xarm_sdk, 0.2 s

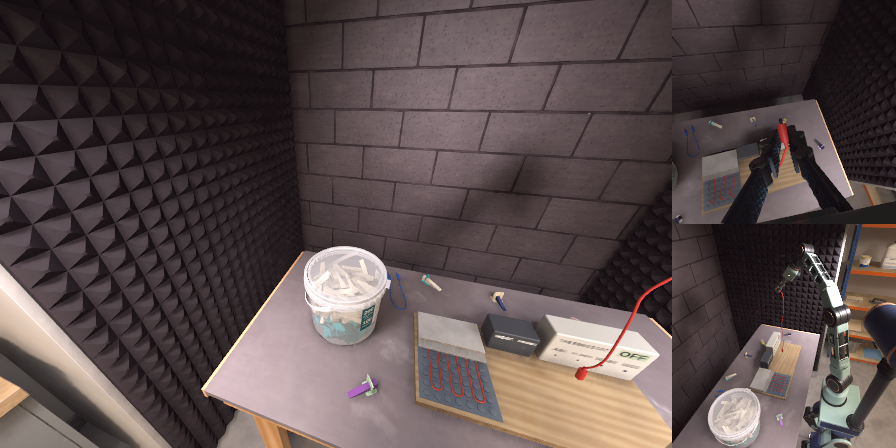R 459 -339 601, 55 -24 -80, -5 -97 25, 13. Base. Camera 8 159 658, 84 23 -49, 26 -96 0
arm.set_servo_cartesian([459.1, -339.1, 601.1, 162.5, -32.9, 6.9])
arm.set_gripper_position(83)
base.move(0.0, 0.0, 0.0)

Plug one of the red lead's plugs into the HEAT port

arm.set_gripper_position(0)
